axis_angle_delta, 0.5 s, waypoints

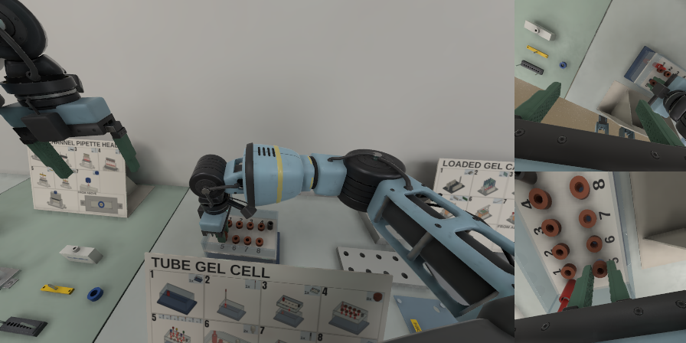R 448 33 975, 1 -1 -100, -96 28 -1, 21. L 470 239 1213, 0 0 -100, 0 -100 0, 110. Base. Camera 156 -14 1404, 79 -13 -60, -17 -99 0

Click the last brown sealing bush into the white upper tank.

right position: 0.0 0.1 -2.7; rotation: 0.46 0.83 0.31 0.1; gripper: 0.0
left position: 0.0 0.0 0.0
base: 0.0 0.0 0.0
